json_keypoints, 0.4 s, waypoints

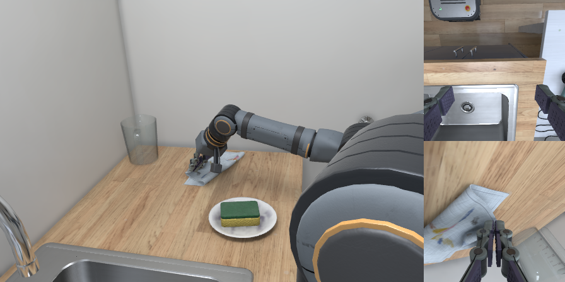R 747 -452 49, 55 -30 -78, 79 49 37, 1. L 402 337 236, 0 0 -100, 0 100 0, 106. Camera 440 455 546, 24 -88 -40, -97 -24 -6
{"right": {"points": [680.4, -416.7, 142.0, 738.5, -457.5, 44.6, 755.0, -447.2, 52.5]}, "left": {"points": [402.2, 336.9, 355.9, 402.0, 399.9, 235.9, 401.9, 273.9, 235.9]}}

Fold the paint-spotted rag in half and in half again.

{"right": {"points": [676.7, -406.4, 136.3, 732.4, -448.4, 38.2, 748.0, -437.6, 44.5]}, "left": {"points": [402.3, 336.7, 355.7, 402.2, 399.7, 235.7, 402.2, 273.7, 235.7]}}
